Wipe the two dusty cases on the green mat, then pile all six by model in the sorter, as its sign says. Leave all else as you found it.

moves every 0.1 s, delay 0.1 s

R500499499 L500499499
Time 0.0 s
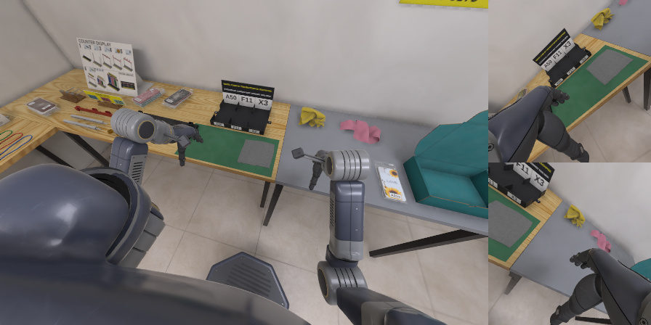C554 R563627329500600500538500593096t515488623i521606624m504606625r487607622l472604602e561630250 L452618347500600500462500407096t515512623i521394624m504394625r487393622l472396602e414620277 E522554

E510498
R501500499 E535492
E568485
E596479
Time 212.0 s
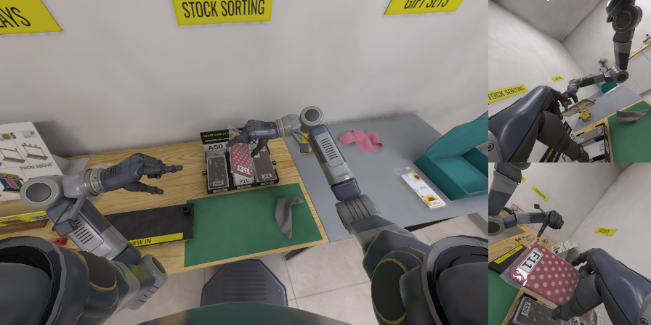C553 R498609345442581494419441492060t515495625i515595626m506545563r490542556l478542551e579613291 L448600308567570524434571476071t515513623i515396624m506456574r490459566l479461559e433634253 E500553

R497508506503498482500 L488503490493493515500e475494490
R497509505503498482500 L488504490493492515500e476493489
R498510505503498482500 L487505490493492515500e476492488
R498511506503498482500 L487506490492493515500e476491487
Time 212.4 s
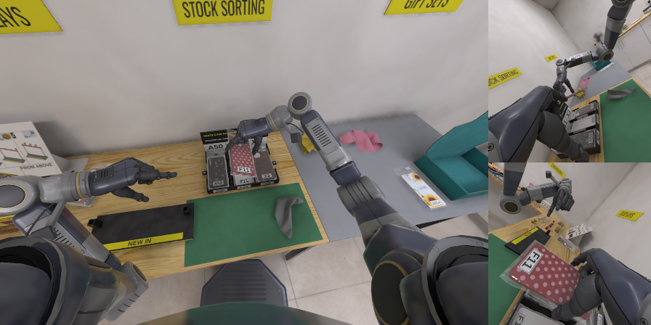C553 R497613348466594495407466487060t515495625i515595626m506545563r490542556l478542551e579604299 L441602304546586523423551461071t515513623i515396624m506456574r490459566l479461559e423631248 E500553

R497513507503498483500 L487507490492493515500e476489487
R497516508503499484500 L487508490491493515500e476488486
R498519509503499485500 L486508489491493514500e477487485
R499520510502499491500 L484509488491493514500e478486483
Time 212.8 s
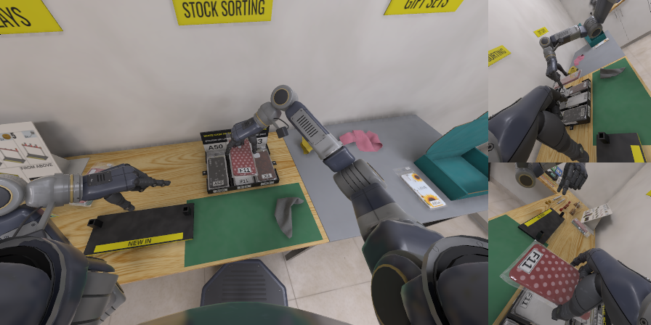C553 R497620351492600498402492484060t515495625i515595626m506545563r490542556l478542551e575596306 L434606300523596515419527448071t515513623i515396624m506456574r490459566l479461559e413627242 E500553

R500518509 L483510487491493513500e480486482
R501511505 L485509488492494510500e484488484
L488507490494496507500e489491487
L493504494497498504500
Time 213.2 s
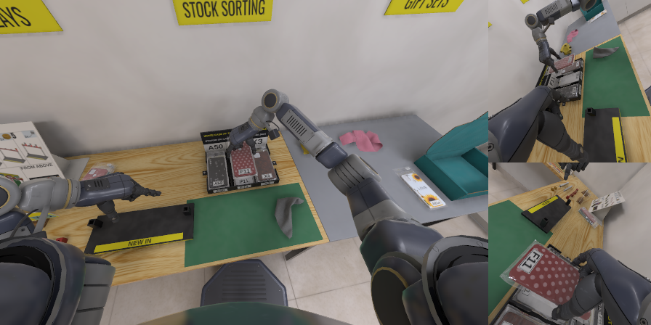C553 R497627355500600500401500483060t515496625i515595626m506545563r490542556l478542551e572594308 L426611295504600503422505437071t515513623i515396624m506456574r490459566l479461559e405621234 E500553

hold
hold
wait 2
R500507501
R499516504
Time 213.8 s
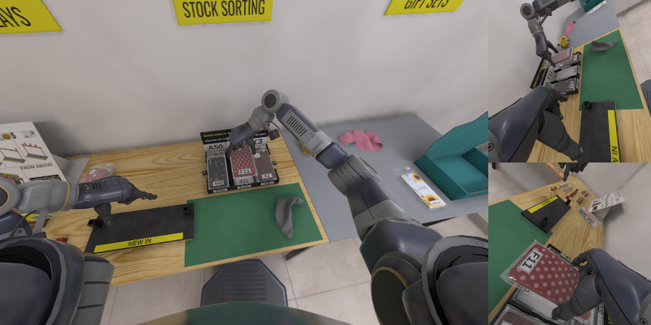C553 R497627355500600500401500483060t515496625i515595626m506545563r490542556l478542551e572594308 L424612293500600500423500436071t515513623i515396624m506456574r490459566l479461559e404620232 E500553

R499528508
R499535513e489504501
R498535515
R498530514
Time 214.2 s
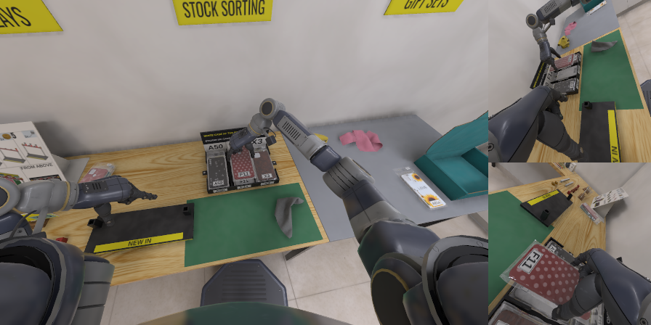C553 R496639359500600500402500483060t515496625i515595626m506545563r490542556l478542551e568597308 L424612293500600500423500436071t515513623i515396624m506456574r490459566l479461559e404620233 E500553

R499525510
R500523506
R500522503
R500520501
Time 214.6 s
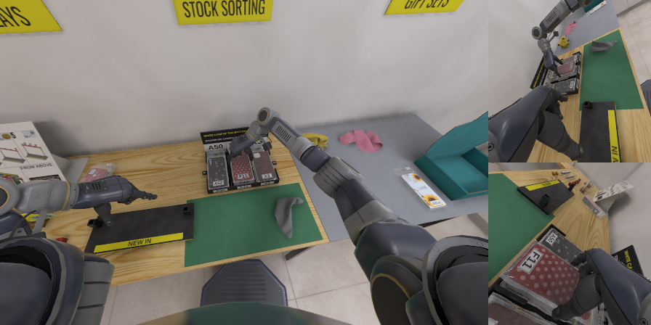C553 R495651364500600500402500483060t515496625i515595626m506545563r490542556l478542551e562597308 L424612293500600500423500436071t515513623i515396624m506456574r490459566l479461559e404620233 E500553

R500516500
R501511499t500507501i501494501r500501500
R501505499t500502500i500498500
Rt500499500i500501500r500499500
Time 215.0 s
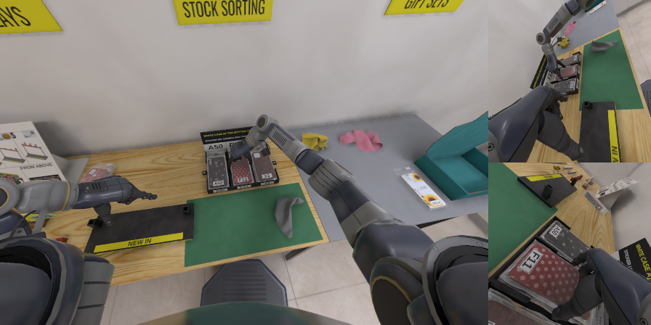C553 R495658365500600500401500483060t515495625i515596626m506545563r490542556l478542551e560599308 L424612293500600500423500436071t515513623i515396624m506456574r490459566l479461559e404620232 E500553

Rt500498500i500502500r500499500
Rt500497500i500503500
hold
Rt500499500i500502500m500499505r500498502l500499501
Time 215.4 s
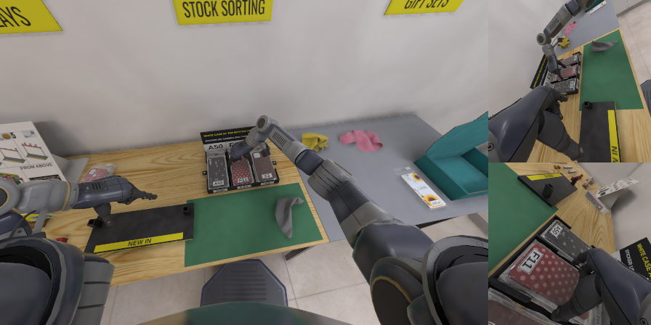C553 R495659365500600500401500483064t515493624i515599626m506545563r490542556l478542551e559599308 L424612293500600500423500436071t515513623i515396624m506456574r490459566l479461559e404620233 E500553

Ri500502500m500500506r500499506l500498505
Rm500500506r500499505l500499504
Rm500500506l500500504
Rm500499505r500500502l501499504
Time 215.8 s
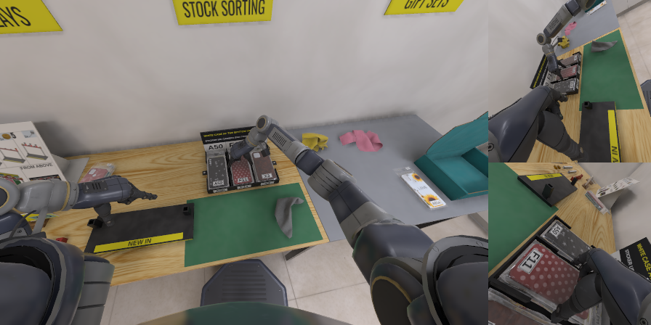C553 R495659365500600500401500483066t515492624i515601625m506544569r490540561l478540555e559599308 L424612293500600500423500436071t515513623i515396624m506456574r490459566l479461559e404620233 E500553

Rr500500502l501499504
Rr500500502
Rm500500501r500500502
Rr500500502
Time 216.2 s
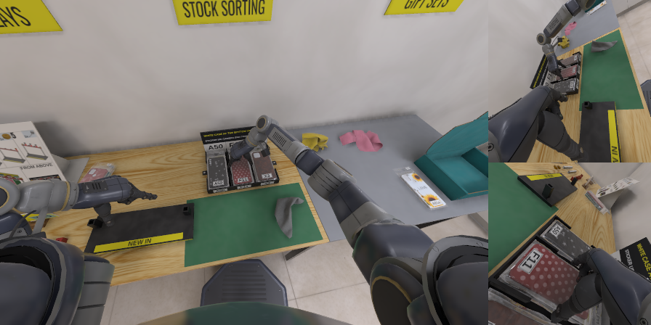C553 R495659365500600500401500483065t515492624i515600626m506543574r490540564l479539559e559599308 L424612293500600500423500436071t515513623i515396624m506456574r490459566l479461559e404620233 E500553

Rr500500502
hold
hold
R502499499
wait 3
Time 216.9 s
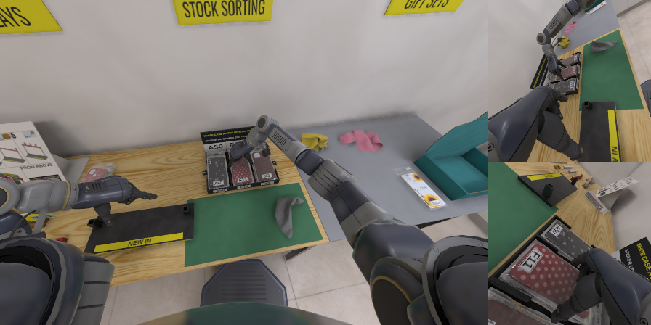C553 R495659365500600500401500483065t515492624i515600626m506543574r490540566l479539559e560599308 L424612293500600500423500436071t515513623i515396624m506456574r490459566l479461559e404620233 E500553

R501496499
R501492499
R501488499
R501486499t500496499i500506498
R501477499e506491504
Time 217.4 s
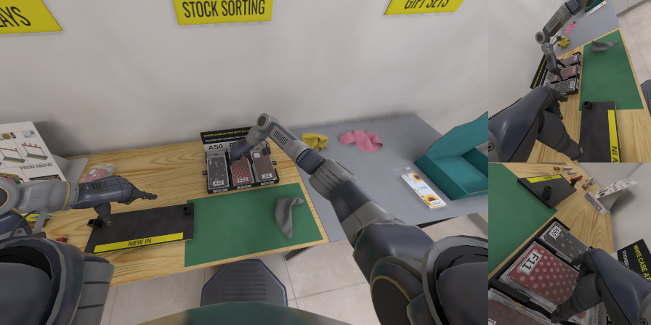C553 R495656365500600500402500483065t515492624i515600626m506543574r490540566l479539559e560599308 L424612293500600500423500436071t515513623i515396624m506456574r490459566l479461559e404620233 E500553

R502466498e510488505
R507456495500501500500e516489503
R515452491500504500500e524492500
R528459484500507500500
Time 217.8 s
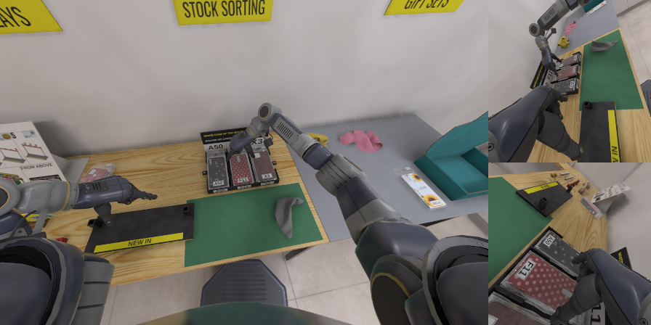C553 R497642364500600500401500483071t515488623i515605624m506543574r490540566l479539559e566595309 L424612293500600500423500436071t515513623i515396624m506456574r490459566l479461559e404620232 E500553

R541471477500509500500
R548480474499510500500
R550483473499511500500e541512470
R550485472499511500500e539511467
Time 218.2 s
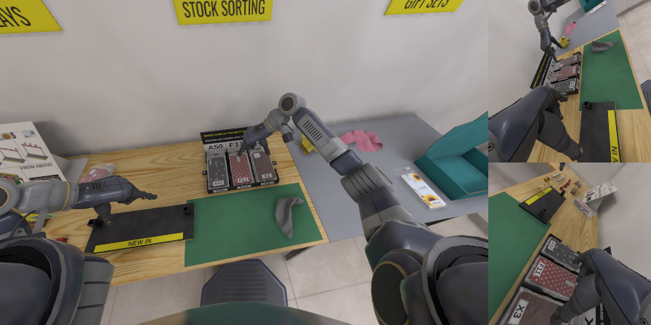C553 R512628356500600501400500496071t515488623i515605624m506543574r490540566l479539559e583598302 L424612293500600500423500436071t515513623i515396624m506456574r490459566l479461559e404620233 E500553

R549485472499511500500e533511466
R546486474500509500500e527509467
R542487477500507500500e522506471
R532491482499505500500
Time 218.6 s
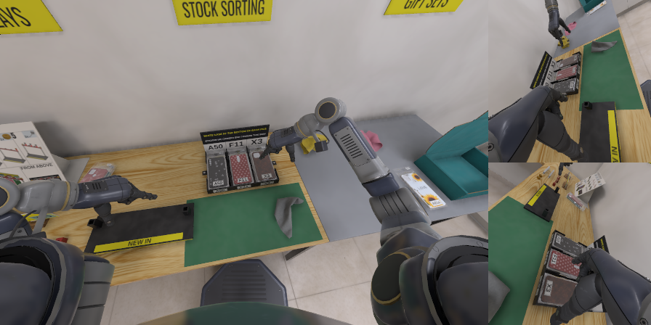C553 R533622345500600501401500512071t515488623i515605624m506543574r490540566l479539559e597603287 L424612293500600500423500436071t515513623i515396624m506456574r490459566l479461559e404620233 E500553

R522494489499503500500
R510496495
R503498498
hold
